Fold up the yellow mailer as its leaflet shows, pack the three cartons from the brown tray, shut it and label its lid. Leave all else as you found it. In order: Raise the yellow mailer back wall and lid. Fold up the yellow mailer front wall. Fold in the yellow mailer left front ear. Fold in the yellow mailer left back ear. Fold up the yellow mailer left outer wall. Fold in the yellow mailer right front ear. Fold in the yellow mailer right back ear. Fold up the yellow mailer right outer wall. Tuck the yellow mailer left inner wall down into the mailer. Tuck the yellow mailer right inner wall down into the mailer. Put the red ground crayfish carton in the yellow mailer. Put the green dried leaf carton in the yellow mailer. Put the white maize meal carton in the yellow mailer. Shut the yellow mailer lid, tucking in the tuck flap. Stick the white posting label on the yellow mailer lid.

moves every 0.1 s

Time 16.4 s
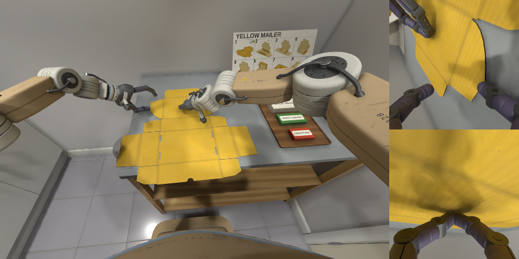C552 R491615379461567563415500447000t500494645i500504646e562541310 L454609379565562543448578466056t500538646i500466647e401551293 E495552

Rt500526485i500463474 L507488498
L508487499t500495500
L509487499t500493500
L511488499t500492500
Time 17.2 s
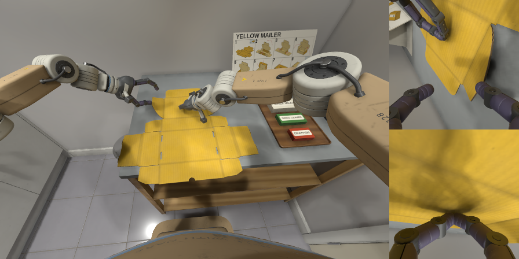C552 R492615380461567563415500447000t500494645i500504646e562541311 L458600379565563543447578466051t500534646i500466647e401547294 E495552

L514492500t500492499
L506496500t500500499
L493499498t500505500
L484503497t500506501
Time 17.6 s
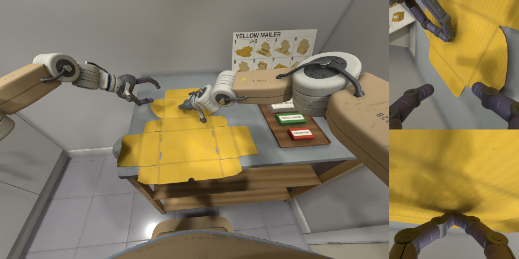C552 R491615379461567563415500447000t500494645i500504646e562541310 L458599379566562543448579466050t500532645i500466647e401547294 E495552

L480507496
L484507496
L492504497t500501500
hold
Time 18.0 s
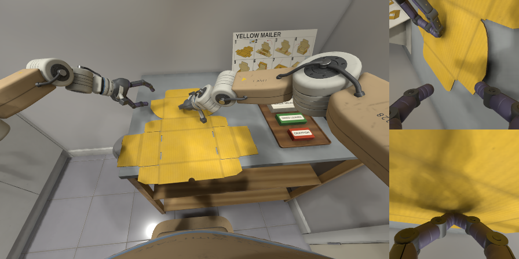C552 R491615380461567563415500447000t500494645i500504646e562541310 L453602378566562543448579466052t500535646i500466647e399548293 E495552

hold
L501498499
hold
hold
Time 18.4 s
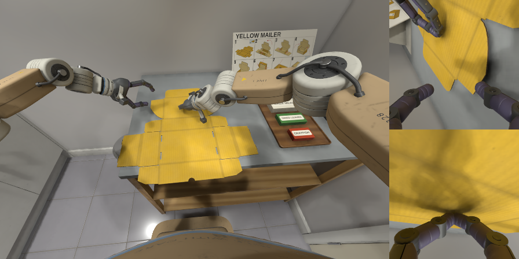C552 R491615380461567563415500447000t500494645i500504646e562541310 L453602378566562543448579466053t500535646i500466647e399548293 E495552

hold
hold
L500498499
hold
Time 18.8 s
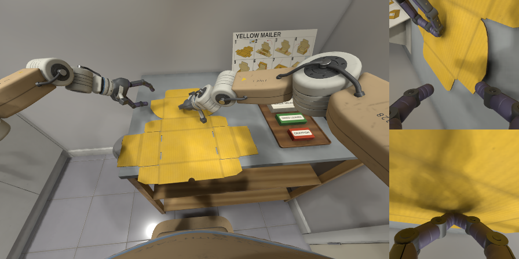C552 R491615380461567563415500447000t500494645i500504646e562541310 L453602379566562543448579466053t500535646i500466647e399548293 E495552

hold
hold
L499506495505504500500
L498512492511509500500
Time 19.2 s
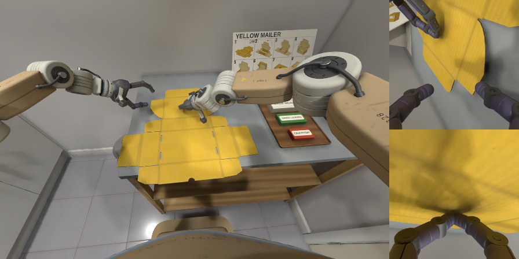C552 R491615379461567563415500447000t500494645i500504646e562541310 L452604378568560543447580472053t500535646i500466647e398549292 E495552

L500514491515511501500
L505511492515511501500
L507507493514510501500
L508502494512509501500
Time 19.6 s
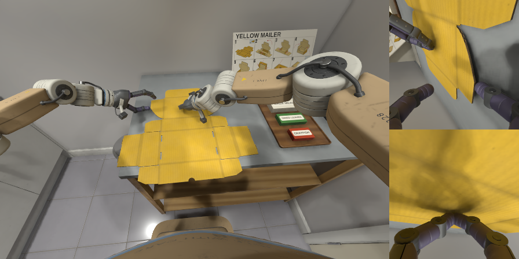C552 R491615380461567563415500447000t500494645i500504646e562541310 L454608375574551544444582498053t500535646i500466647e395555289 E495552

L507496494511508501500
L506491494510507500500
L508491494510507500500
L511493493511508500500t500498500
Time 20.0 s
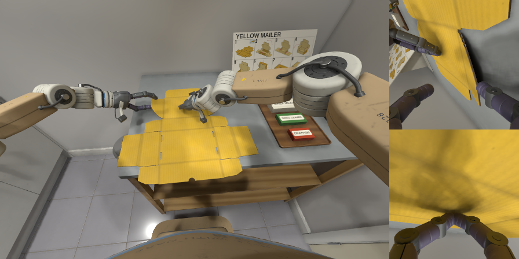C552 R491615380461568563415500447000t500494645i500504646e562541310 L456605373578546543443581517055t500537646i500466647e393556288 E495552

L513498491511508500500
R500503495 L511502491509506500500t500497500
R501495490 L507502493506504499500
R504486480t500526484 L504500496504502499500t500496499
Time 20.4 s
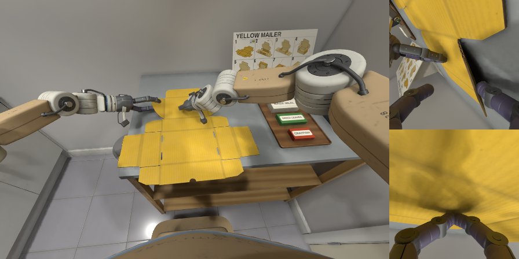C552 R492614377461568562415500447000t500495645i500504646e563540310 L460606370581540542446578530053t500536646i500466647e393559286 E495552

R507483460 L502500496502501500500
R509487438e522483502 L502501495502501500500
R509491424e515487500 L502501495503502500500e502499501
R509495421e504494500 L501501496503502500500
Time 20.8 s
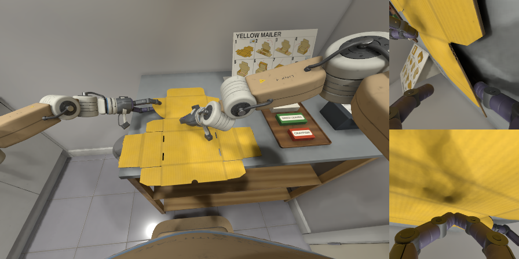C552 R495609350461568562415500447000t500495645i500504646e571534311 L461607369582539541447577534051t500534646i500466647e392559285 E495552

R508499420e488500499 L501501496502501500500
R508503425e472505500 L501502495502501500500t500500501
R505507440e463509497 L501501496502501500500
R503511460t500520488i500470480e464508495 L501500497502501500500t500501501
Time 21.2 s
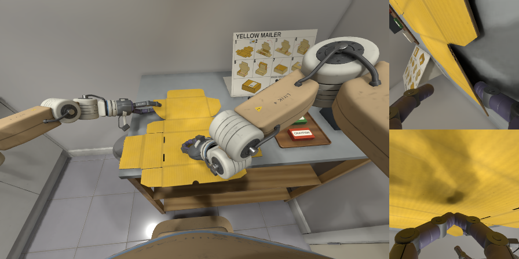C552 R497612324460568562416500446000t500495645i500504646e562535311 L461608368583537541447576537052t500534646i500466647e392560285 E495552

R502509481t500514492i500478487e477502496
Rt500507496i500488494
Rt500500499i500497499 Lt500500499
R502498498i500498499
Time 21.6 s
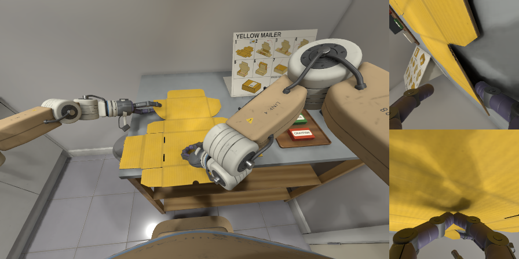C552 R497614321461568562415500447000t500492645i500505646e556536309 L461609368583537541447576538053t500535646i500466647e392560285 E495552

hold
Rt500502499
hold
L501499499
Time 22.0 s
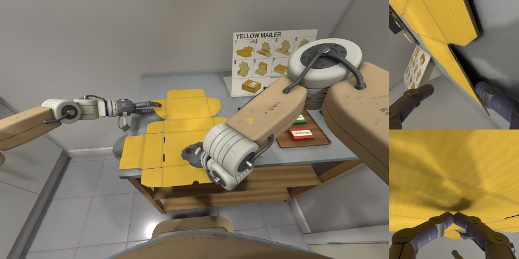C552 R497614321461568562415500447000t500492645i500505646e556536309 L461609368583537541447576538053t500535646i500466647e392560285 E495552

hold
R500498497
hold
hold
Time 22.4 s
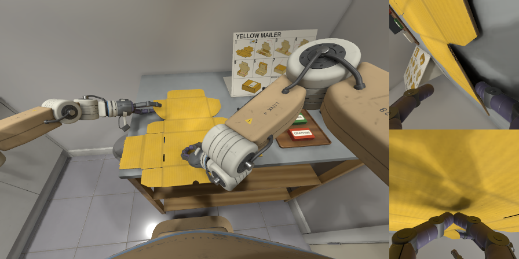C552 R497614321461568562415500447000t500492645i500505646e555536309 L461609368583537541447576538053t500535646i500466647e392560285 E495552

R501499498
hold
R504501496
R508506493
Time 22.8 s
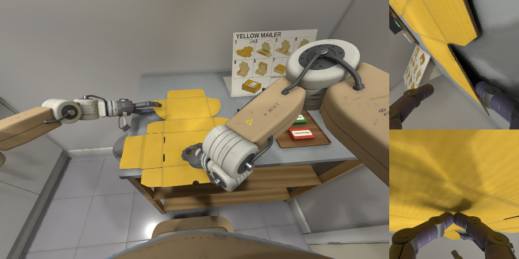C552 R498615320461568562415500447000t500492645i500505646e555536309 L461609368583537541447576538053t500535646i500466647e392560285 E495552

R508508492e499504500 L506498497
R505504494e498499501 L514499494
Rt500512495i500483491 L520499494
Rt500521488i500470480 L524499497
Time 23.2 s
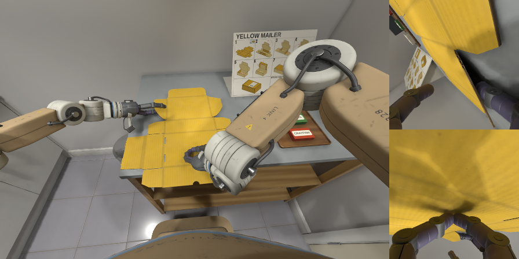C552 R499615319461568562415500447000t500493645i500505646e555536309 L466609367583537541447576538053t500536646i500466647e393561285 E495552

Rt500526484i500464473 L526496499501502501500
Ri500464474 L527493498504506502500t500498501
Rt500525485 L522487493508512502500
L510480486512516502500t500496500
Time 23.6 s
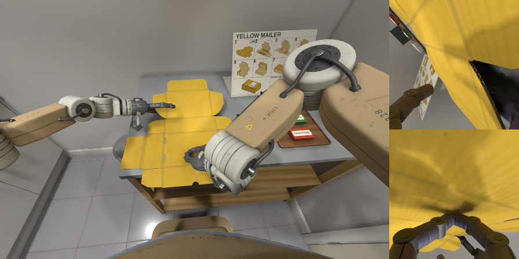C552 R500615319461568562415500447000t500494644i500504645e554536309 L476606365587536534451572550055t500538647i500466647e397560288 E495552

L501475479516520502500
L499474473520523504500t500495499
Rt500526485i500463474 L499479469523524505500t500494499
L499484466526523505500
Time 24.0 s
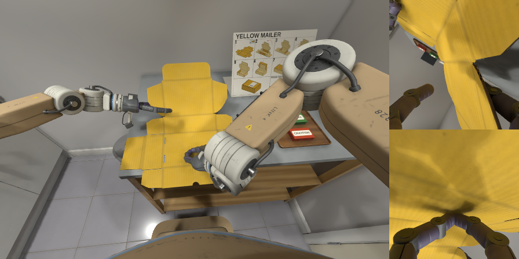C552 R500615319461568562415500447000t500495644i500504645e554536309 L475597353593534515469548582054t500537646i500466647e393553288 E495552

L499490465526522506500t500494499
Rt500525485 L499495465525522508500
L499501467525522509500
L499506469524521509500
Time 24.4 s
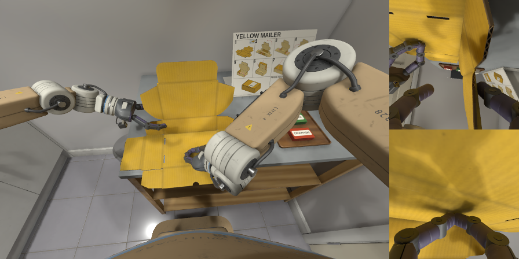C552 R499615319461568562415500447000t500495644i500505646e554536309 L474596339591541500495510599053t500535646i500466647e388545287 E495552

L498510471522520507500t500495499
L497514474520517505500
L496516477518514504500
L496517480516511503500
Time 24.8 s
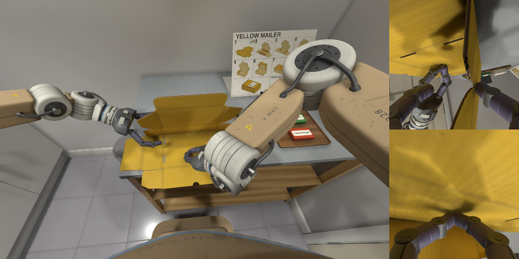C552 R499615319461568562415500447000t500495644i500505646e554536309 L472603329587549493518482597052t500534646i500466647e386541286 E495552

L497515484513508501500
L499514487510506500500
L500511490507504500500t500497500
L500507494504502500500
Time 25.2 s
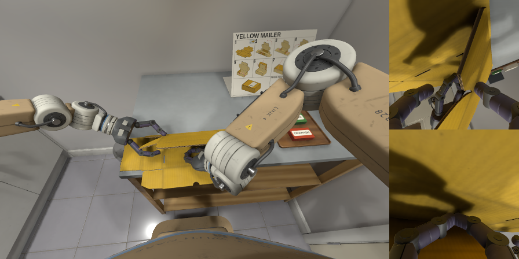C552 R499615319461568562415500447000t500495644i500505646e554536309 L471608324586550493526468591051t500534646i500466647e384542285 E495552

L500498501498499501500
L500487513491493503500t500498500
L498483524485488503500
L495485531484484503500t500499500
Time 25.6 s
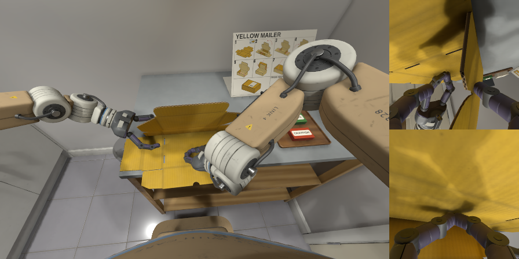C552 R499615319461568562415500447000t500495644i500505646e554536309 L470604331586552495516483597050t500533646i500466647e385541285 E495552

L487493530486484503500t500499500
L475501526489486503500t500501500
L461506519493489503500
L448506509499492504500t500502500e486495489
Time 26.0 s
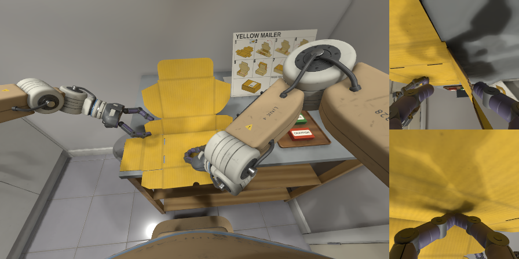C552 R499615319461568562415500447000t500495644i500505646e554536309 L457605341583555504497497600051t500534646i500466647e385541285 E495552

R502500498 L454502495503496504500e481489483
R503494499e500489500 L476498481504498503500
R506489502497502499500 L494494465503498502500
R507487505494503498500 L498489449504498502500
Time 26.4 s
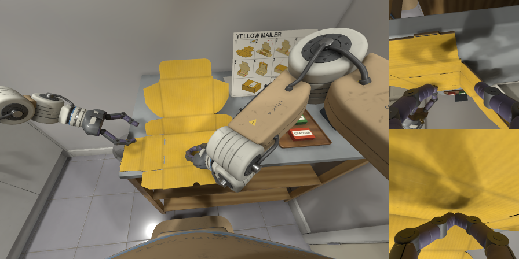C552 R501613320463570561414499448000t500495644i500505646e555532309 L447605331581558511493491599052t500535646i500466647e375537275 E495552

R507488509490505497500 L501489441506498502500
R506492512487507495500 L509492442507499502500
R505495514486508495500 L521498447508500502500
R505496515486508494500 L533504451510500503500
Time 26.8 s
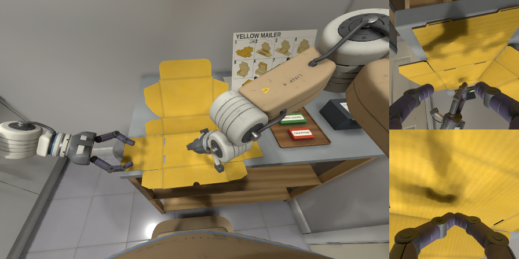C552 R504611325474582550409497458000t500495644i500505646e563526310 L452603309578559519491480597052t500535646i500466647e364536257 E495552

R506497516487508494500 L541507455511501503500
R506497516487509494500t500519489i500469480 L544508455511501503500e503511508
R506498514488509494500t500513493i500478487 L546509463510501503500
R505499512490508494500t500506497i500487494 L547511478507500502500
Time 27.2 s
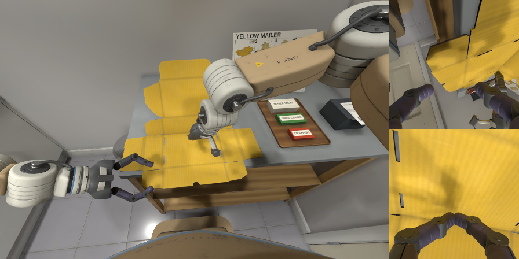C552 R506610332487592536405498470000t500494645i500505646e564524310 L470607292576559528494465593052t500535646i500466647e365542260 E495552

R504502509492506495500t500500499i500497499 L544512492504500501500
R503504504t500500499 L537511502502500501500
R502504500 L525507505
R501502499 L512503503
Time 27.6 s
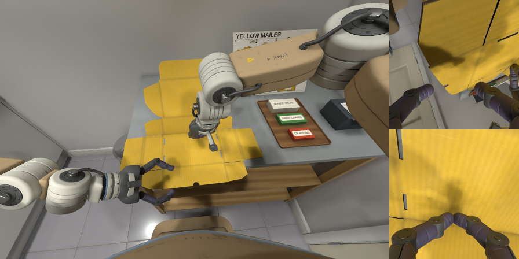C552 R507612333491595531403500474000t500492645i500505646e561525309 L483611292575559529494462592052t500535646i500466647e376551274 E495552

R500500499500500500500
hold
hold
hold
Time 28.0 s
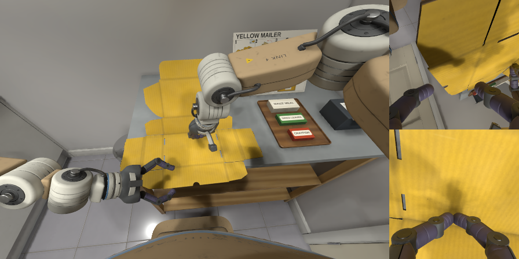C552 R506612333491595531403500474000t500492645i500505646e561525310 L483612293575559529494462592052t500535646i500466647e377551275 E495552

hold
R502499500 L501499500
hold
hold
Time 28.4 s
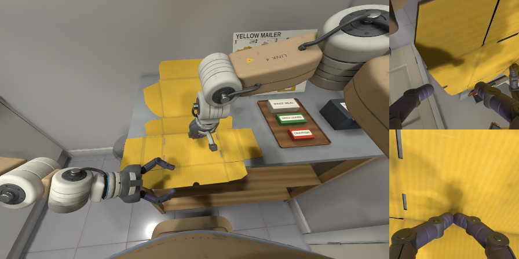C552 R507613334491595531403500474000t500492645i500505646e561525310 L483612293575559529494462592052t500535646i500466647e377551275 E495552

hold
R503503497 L505507498
R504507495500499500500 L508514497500499500500
R503508496 L506514499
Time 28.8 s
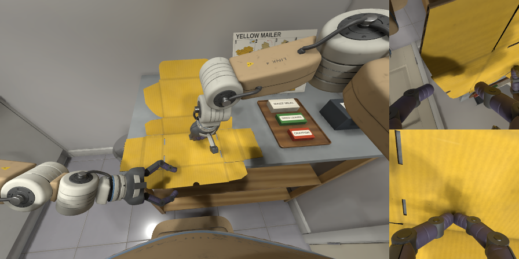C552 R507615333491595531404500473000t500492645i500505646e562526310 L485616292575559529493463593052t500535646i500466647e378554275 E495552

R502507498 L502509504
Rt500507497i500491496 L499505510
Rt500517491i500477486 L499499514
Rt500526485i500465475 L499491513e501486507
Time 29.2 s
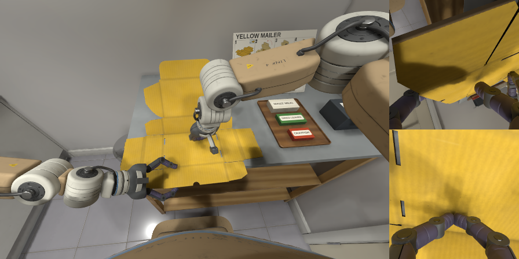C552 R507615333491594532404500473000t500493644i500504645e562527310 L485617297575559530493463592052t500535646i500466647e379555276 E495552

Rt500526485i500465474 L500483508e500483506
Ri500465475 L500477506e500480505
Ri500464475 L500473507
L500471512i500505499
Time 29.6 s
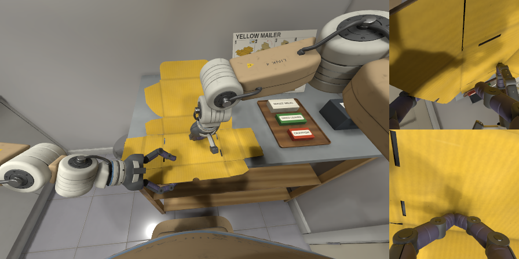C552 R507614334491594532404500473000t500494644i500504645e562527310 L484608300575559530493462592058t500535646i500460647e379547279 E495552

L499473518i500507499
Rt500525486i500463475 L499478524i500510499
L498482529i500513499
R502507497 L498489530i500514498
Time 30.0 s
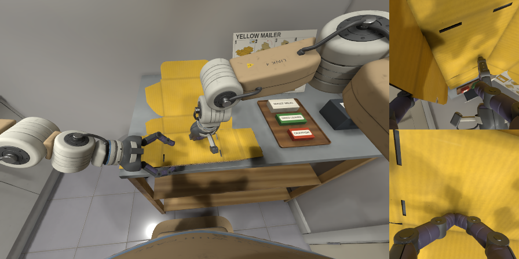C552 R507615334491594532404500473000t500495644i500504645e562527310 L483601310575559529493463593059t500535646i500458647e379539280 E495552

Rt500525485 L498495528i500515498
L499500526i500515498e506497506
Ri500463474 L499503523i500515498e506499506
L499505518i500514498e505500505
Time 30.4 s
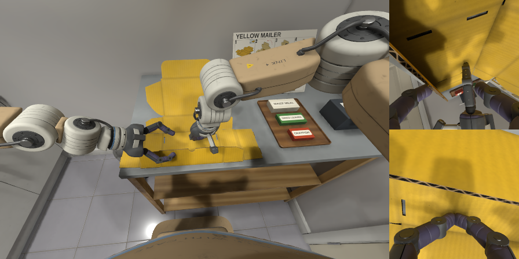C552 R507615334491594532404500473000t500495644i500504645e562527310 L483602320575559529493463593053t500535646i500465646e381537282 E495552

L499505513i500513499e503503503
L499504508
L500501502
L502494490i500506499
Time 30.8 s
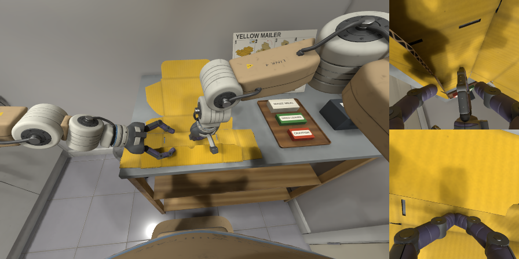C552 R507615333491594532404500473000t500495644i500504645e562527310 L482603322575559529493463593046t500535646i500472646e382538283 E495552

L503489478
L504491469i500502500
L505498463i500499500
L505506466i500497501
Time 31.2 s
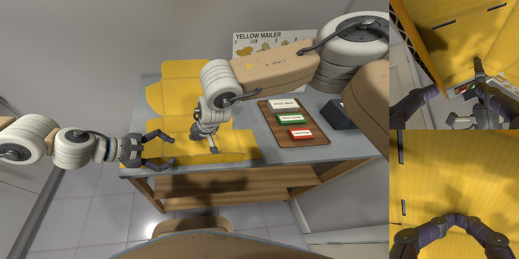C552 R507615333491594532404500473000t500495644i500504645e562527310 L483601309575559530493462592045t500535646i500473646e379538280 E495552

L503510471501501500500i500495501e497512496
Re498502500 L494508478503504500500i500494501
L483503484505508500500i500495500
L470501486507514501500i500496500
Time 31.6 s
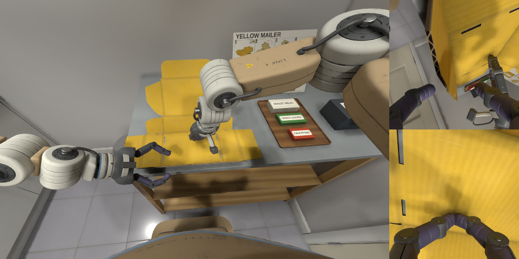C552 R507615333491594532404500473000t500495644i500504645e562526310 L478604300577558527500457590051t500535646i500467647e375542275 E495552

L463502486510518502500
L465503492511520502500
L469505497510521502500
L477504501508517502500
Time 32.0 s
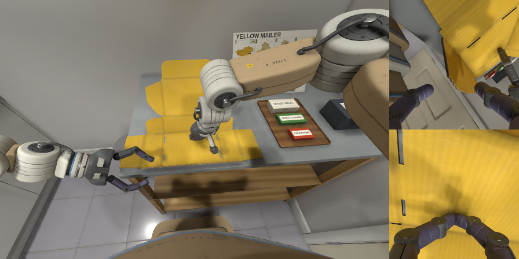C552 R507615333491594532404500473000t500495644i500504645e562526310 L464606298581557513526445579052t500535646i500466646e366539262 E495552

L483502501506512502500
L492500500503507501500
L498499500
hold
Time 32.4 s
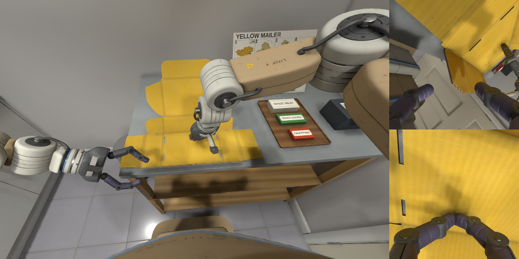C552 R507615333491594532404500473000t500495644i500504645e562526310 L461606298582557508533442574052t500535646i500466646e365538260 E495552

hold
L508504511500502501500
L513507522500503501500e517500531
L507505526500502500500
